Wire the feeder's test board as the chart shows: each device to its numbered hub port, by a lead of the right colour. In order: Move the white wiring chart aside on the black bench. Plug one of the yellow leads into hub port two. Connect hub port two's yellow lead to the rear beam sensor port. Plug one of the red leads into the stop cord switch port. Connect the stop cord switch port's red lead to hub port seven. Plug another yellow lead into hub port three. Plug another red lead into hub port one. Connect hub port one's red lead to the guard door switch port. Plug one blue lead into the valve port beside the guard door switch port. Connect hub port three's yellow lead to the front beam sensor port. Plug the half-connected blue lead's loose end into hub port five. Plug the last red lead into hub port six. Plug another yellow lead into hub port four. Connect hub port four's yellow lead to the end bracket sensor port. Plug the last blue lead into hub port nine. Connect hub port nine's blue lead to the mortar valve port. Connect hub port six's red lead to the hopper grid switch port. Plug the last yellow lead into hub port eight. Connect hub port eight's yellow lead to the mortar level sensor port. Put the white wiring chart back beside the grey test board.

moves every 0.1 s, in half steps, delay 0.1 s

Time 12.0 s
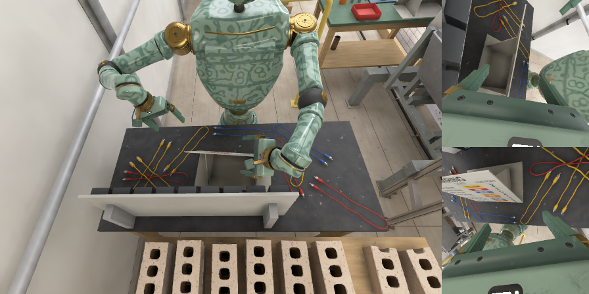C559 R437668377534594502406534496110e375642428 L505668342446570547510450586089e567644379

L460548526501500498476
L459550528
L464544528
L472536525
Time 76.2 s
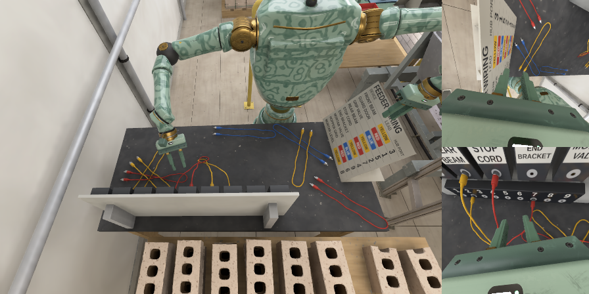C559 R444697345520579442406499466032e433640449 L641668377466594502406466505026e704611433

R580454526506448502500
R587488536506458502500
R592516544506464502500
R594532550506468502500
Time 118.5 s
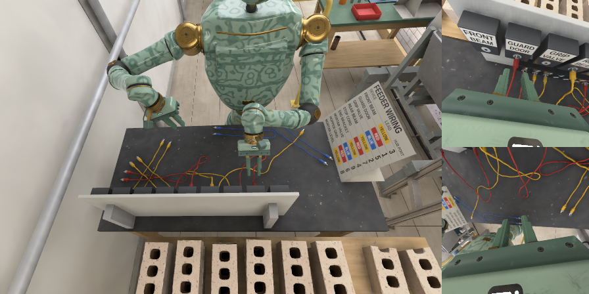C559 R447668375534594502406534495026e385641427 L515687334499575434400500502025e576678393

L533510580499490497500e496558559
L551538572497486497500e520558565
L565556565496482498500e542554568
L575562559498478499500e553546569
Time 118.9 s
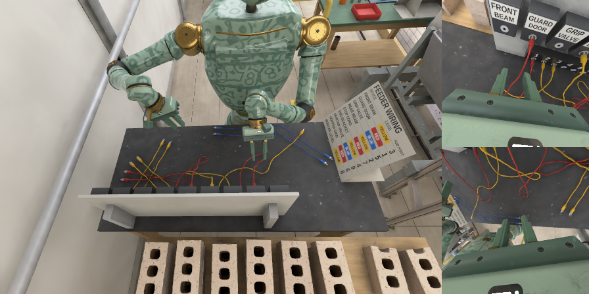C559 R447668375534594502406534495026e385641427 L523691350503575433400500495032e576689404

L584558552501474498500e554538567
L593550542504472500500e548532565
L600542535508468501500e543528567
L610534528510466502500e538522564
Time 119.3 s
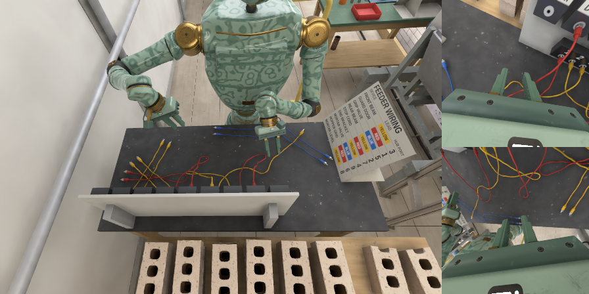C559 R447668375534594502406534495026e385642427 L541702360515576436403500477032e588698418

L613530525510464502500e536516562
L613530525512464503500e537512560
L615532526512464503500e542506555
L612532523509466504500e548498549
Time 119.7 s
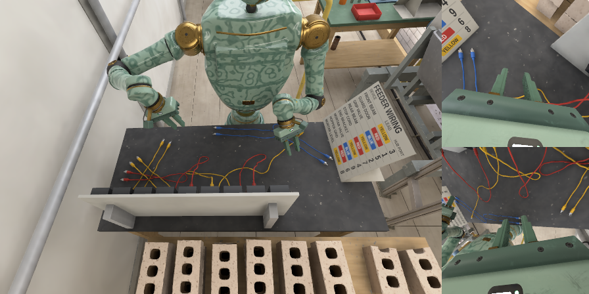C559 R447668375534594502406534495026e385641427 L564708365527581448411500454032e597701430

L611534520508468506500e559490545
L608540517507474505500e582476538
L604548512507482503500e596460531
L597552507506488502500e597450527
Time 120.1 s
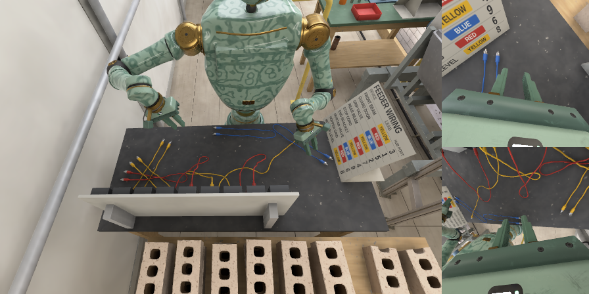C559 R447668375534594502406534495026e385641427 L587717368534585459423500437032e610699440

L585548504503492503500e585448526
L565538502503496503500
L543524501
L521512502502498501500
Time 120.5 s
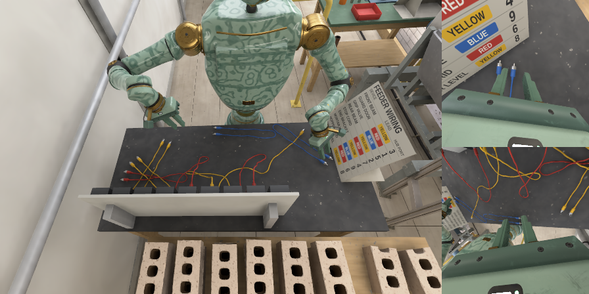C559 R447668375534594502406534495026e385642427 L602725369534586463426500433032e628689445

L506504501500498500500
hold
hold
L499498502
hold
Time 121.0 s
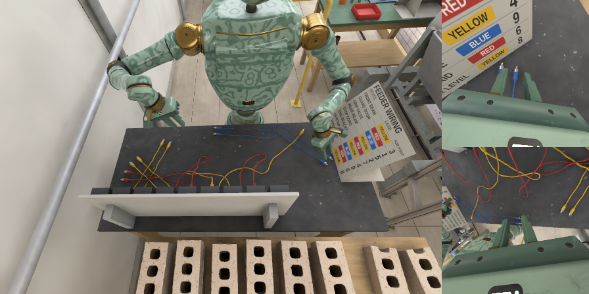C559 R447668375534594502406534495026e385642427 L604727369534587464426500432032e629688446

hold
hold
L499514497500496500497
L499530493500494500500
L500544491500492500500
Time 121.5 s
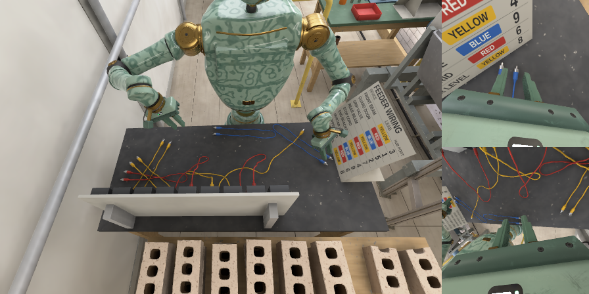C559 R447668375534594502406534495026e385642427 L604728369534587464427500432032e629688446

L498550490500490500500
L498548495
L500538500
L501528503
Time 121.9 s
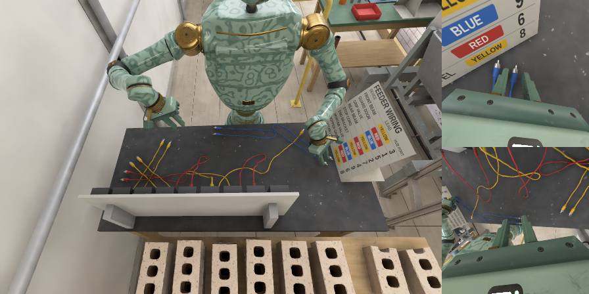C559 R447668375534594502406534495026e385642427 L604737367537587466431501428029e625691445

L502520501
hold
L500510500502500501471
hold
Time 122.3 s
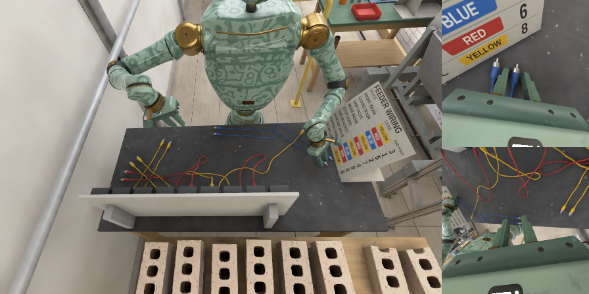C559 R447668375534594502406534495026e385641427 L604741367537586465431500428029e625691445

hold
hold
hold
hold
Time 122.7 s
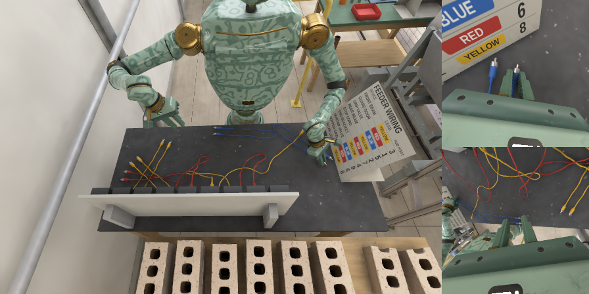C559 R447668375534594502406534495026e385642427 L603741366536587465431500428013e625691445

L505498504e505494498
L504484506e505494498
L497462501e502498494
L484444497501502503500
L461438490505506504500
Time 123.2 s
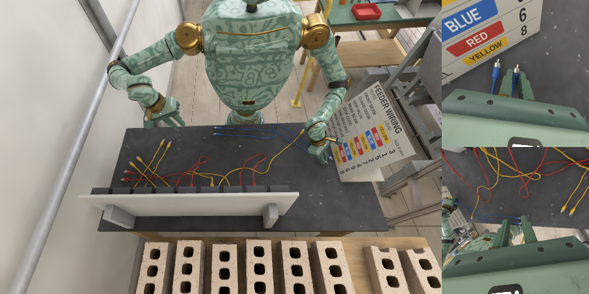C559 R447668375534594502406534495026e385641427 L604738367536587466431501428013e626690444

L437444486508512508500
L413450480509516508500
L398454478511518509500e417532444
L393454475509522508500e410526441
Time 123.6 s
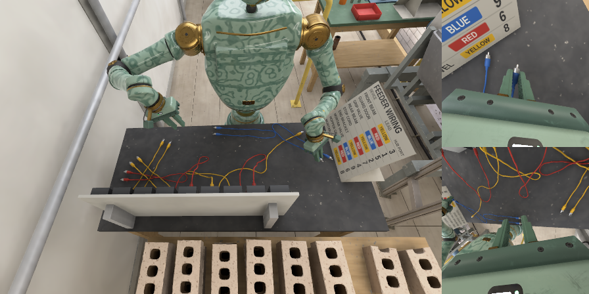C559 R447668375534594502406534495026e385641427 L591726364529590468425500433013e616695438

L393452475507528505500e408520445
L396450479498536499500e425510452
L397444481490542493500e449498456
L397440481482548492500e470488454
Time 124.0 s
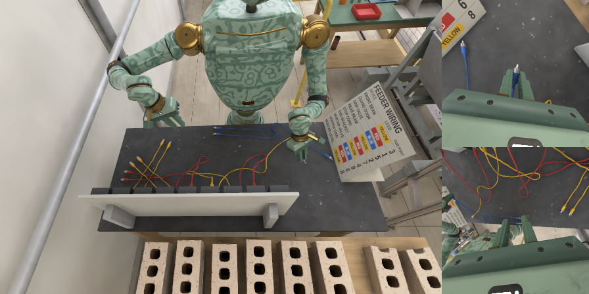C559 R447668375534594502406534495026e385642427 L569716359520592467414501450013e599699427

L395440481479550493500e485480450
L397442481478550495500e492474444
L398446480481546498500
L397458477488536502500
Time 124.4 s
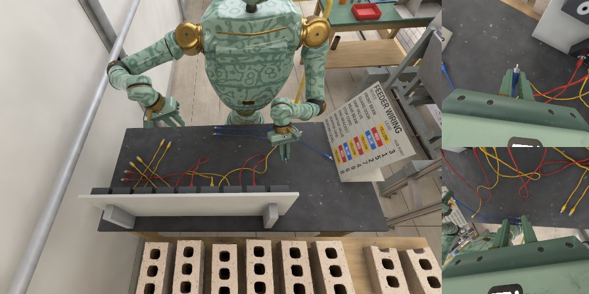C559 R447668375534594502406534495026e385641427 L547703355510585448402501483013e593696416

L394470474495524502500
L391480470504512502500e419472452
L392488468508504501500e407466453
L390492467510500502500e405458457
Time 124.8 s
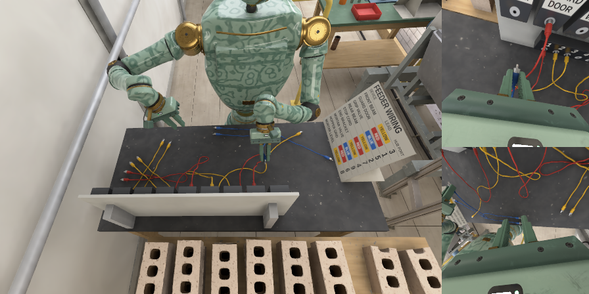C559 R447668375534594502406534495026e385641427 L528697351500582443400501501013e580691405

L392494466512498503500e410450461
L402494464510498502500e423442462
L415496459508500501500
L444500449506500502500
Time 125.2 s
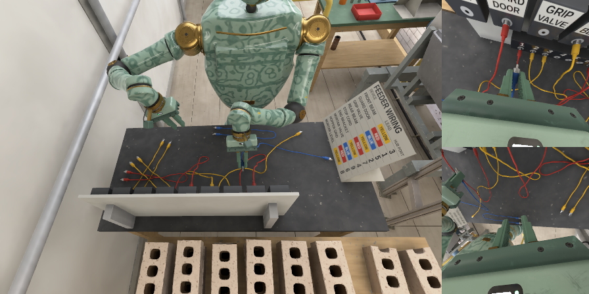C559 R447668375534594502406534495026e385641427 L503695343501587450400502501013e561680397

L471502442503500503500
L491502450
L500502465501500503500
L502502481
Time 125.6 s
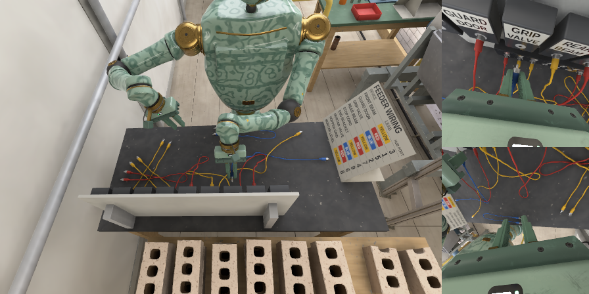C559 R447668375534594502406534495026e385641427 L494695332501588453400501501013e554669391

hold
hold
hold
hold
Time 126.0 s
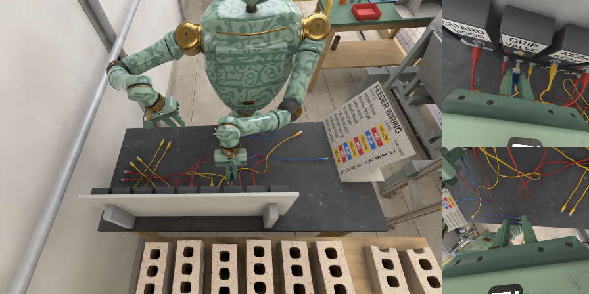C559 R447668375534594502406534495026e385641427 L494695329500588453400501501013e554668390

hold
hold
hold
hold
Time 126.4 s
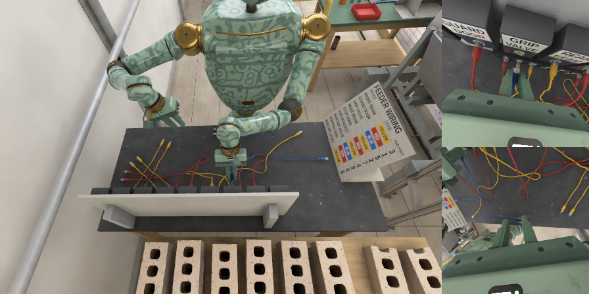C559 R447668375534594502406534495026e385641427 L494695329500588453400501501013e554668390

L503500493497500501500
L505502485497502501500
L502502479
L501498477
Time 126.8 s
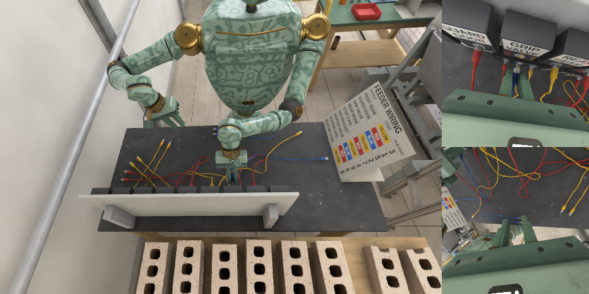C559 R447668375534594502406534495026e385641427 L495696327500588452400500502013e555668389

L500496476
L499498478
L500498476
L500500474
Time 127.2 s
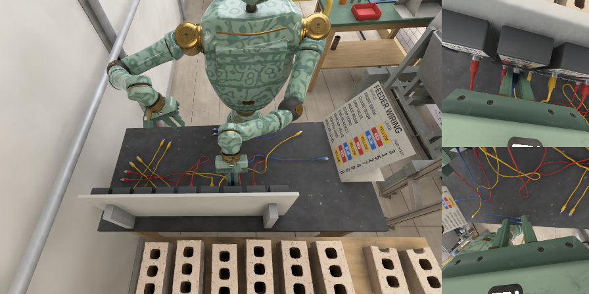C559 R447668375534594502406534495026e385641427 L495695323500588452400500502013e554664388

L501500477
hold
hold
L501500494
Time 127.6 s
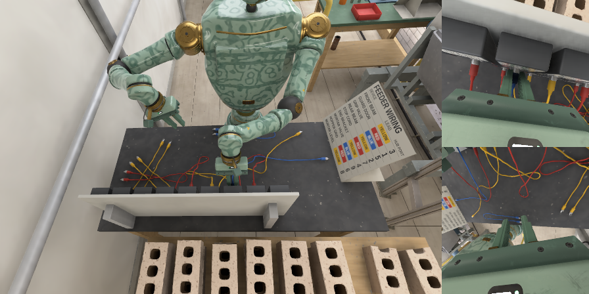C559 R447668376534594502406534495026e385641427 L495695321500588453400500502013e553662387

L500500500496500500513
hold
hold
hold
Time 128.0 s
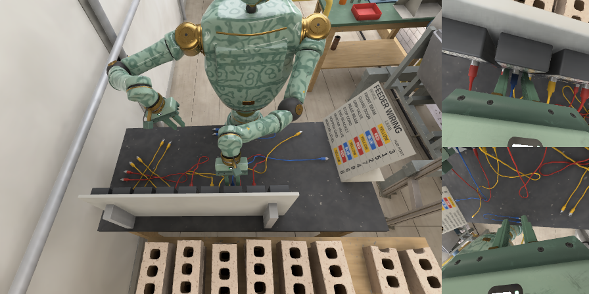C559 R447668375534594502406534495026e385641427 L495696321499588452400500502026e554663387

L500498504
L501494507
L502486516
L501472533496500500500e509514504
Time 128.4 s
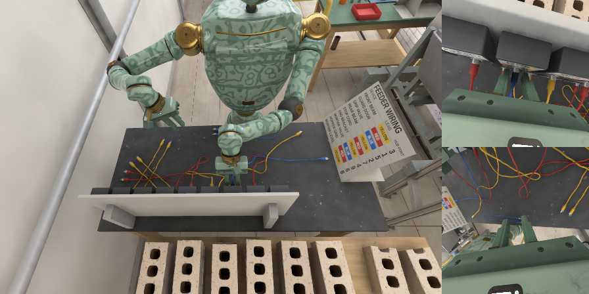C559 R447668375534594502406534495026e385641427 L495695322499587451400500502026e554664387

L501464548489500500500
L502460566478502499500
L503464578472506499506
L515474576473520501500
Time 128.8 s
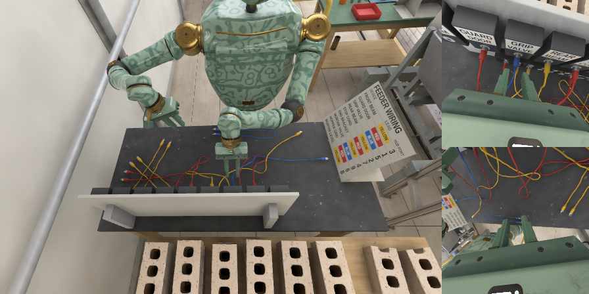C559 R447668375534594502406534495026e385641427 L495687333498582442400500503028e557670390

L529490569480536502500e586544513
L545510561488558502500e631526500
L556524553496574500500
L560530548501582498500
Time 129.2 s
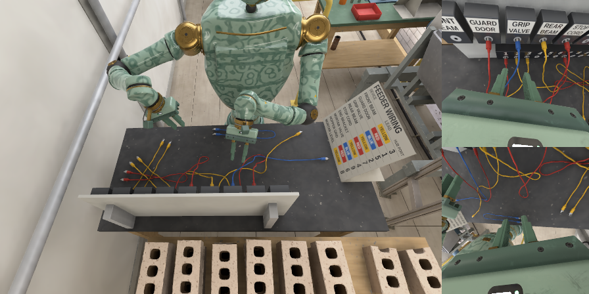C559 R447668375534594502406534495026e385641427 L502687348477573436406500535032e574679393

L562530549503586499500
L561530550503586499500
L561530550502586501500
L562530549502588501500
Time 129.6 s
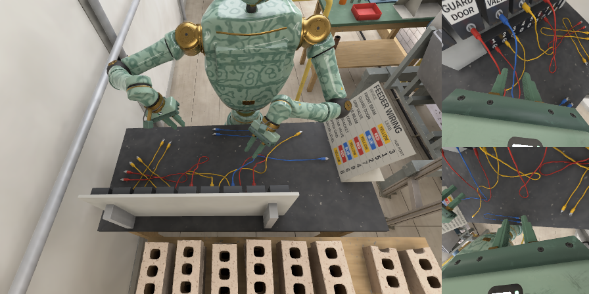C559 R447668375534594502406534495026e385641427 L515693358445574461443501582032e607677398

L562526549502586501500
L562526549504586502500e553472523
L562526549504588502500e531482514
L560526548502588501500
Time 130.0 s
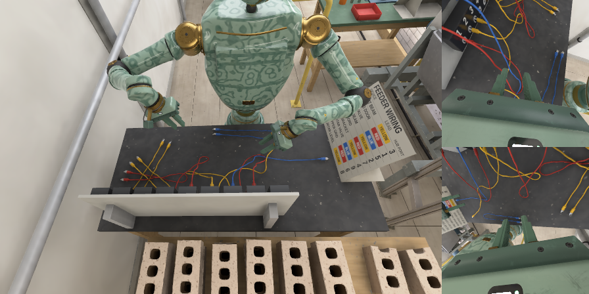C559 R447668375534594502406534495026e385641427 L526699367433574495493501600032e625670405

L560526548502588501500
L562528549502586501500
L562528549502586501500
L561528550500588500500
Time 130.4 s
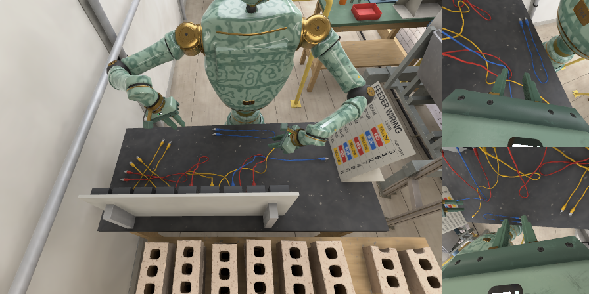C559 R447668375534594502406534495026e385641427 L539705377442574535552501585032e626667404

L562528549500588500500
L562530549501586498500
L563530547501586498500
L561528546501586498500
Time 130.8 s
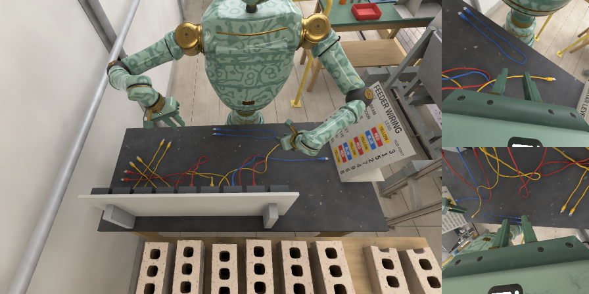C559 R447668375534594502406534495026e385641427 L553712388478574563595501532032e622666399

L560530548500586500500
L560530548498586499500e489478480
L562530549499588497500e492470477
L563528547499588497500e494474480
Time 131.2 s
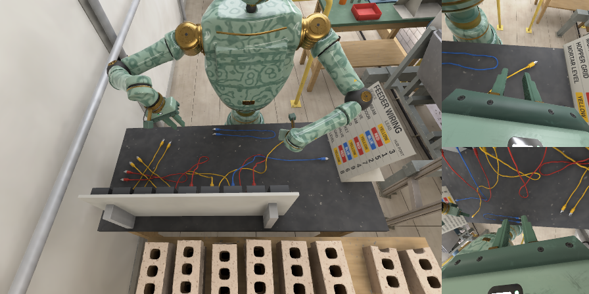C559 R447668375534594502406534495026e385641427 L566718398518575564596501472032e619663396

L561528546501586498500e495486487
L560526543501582498500e495490491
L553526543501574498500e498500499
L540520533500556500500e500502500
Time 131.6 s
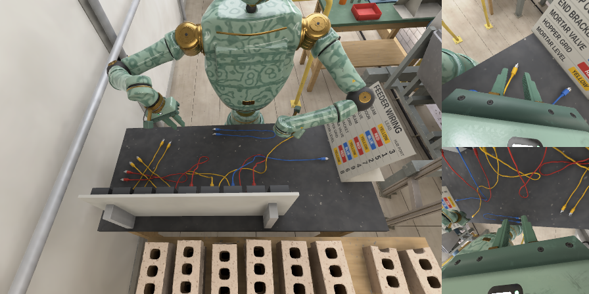C559 R447668375534594502406534495026e385641427 L577724407549575545568500426032e619660393

L527512523500538500500e499498497
L514504508500520500500
hold
hold
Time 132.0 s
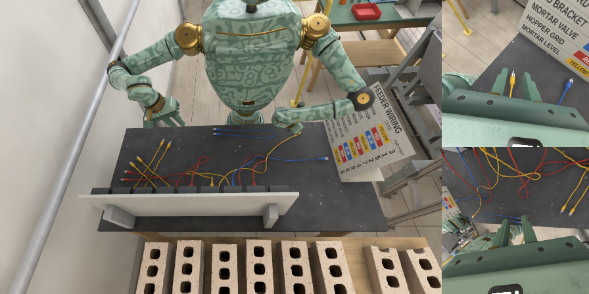C559 R447668375534594502406534495026e385642427 L584727412560575528542501409032e619660393

L499500502
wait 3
L502514501500496500497
L504530500500492500500
L506544501500490500500
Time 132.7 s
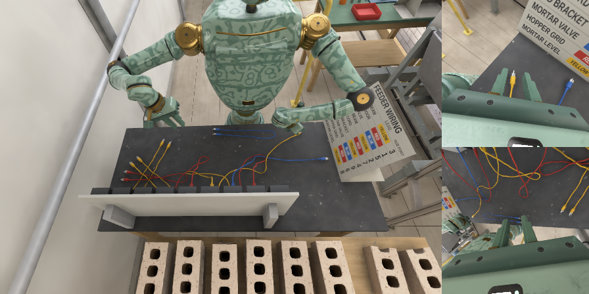C559 R447668375534594502406534495026e385642427 L584728412560575529543501410029e619661394

L506550501500490500500
L504546502
L501538503
L499526502
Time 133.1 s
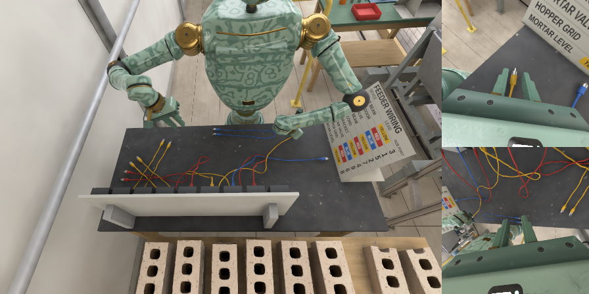C559 R447668375534594502406534495026e385642427 L584736412558574533549501413029e619667398

L500518500
hold
L500508500498500499471
hold
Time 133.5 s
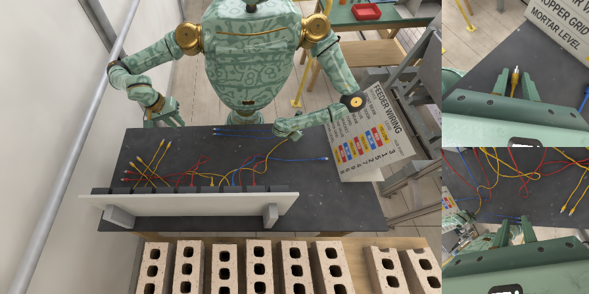C559 R447668375534594502406534495026e385642427 L584741412558574533549501413029e618670399

hold
hold
hold
hold
L503496497
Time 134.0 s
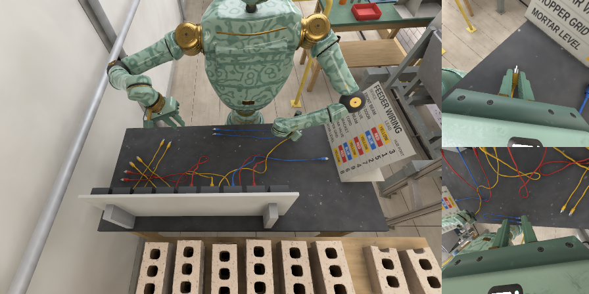C559 R447668375534594502406534495026e385642427 L584741412559574534549501413013e618670399

L503482497497498503500
L496460498498494504500
L486444496498486506500
L472440488492468509500
